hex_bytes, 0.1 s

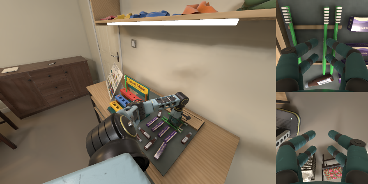R 472 331 -478, 2 100 -1, 58 -2 -81, 24, tips 19 -20 131, 19 20 131, -19 20 131, -19 -20 131. L 269 604 490, 0 100 0, -77 0 -64, 14, tips 19 15 131, 19 -15 130, -19 -15 131, -19 15 131. Base. Head 70 34. Camera 647, 0 56 83, 100 0 0

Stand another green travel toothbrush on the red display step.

800800800800800800C8B8008008008008008008008008008008008007FD7F48117F3801800D81800800800800800800800800800800800800800800800800800
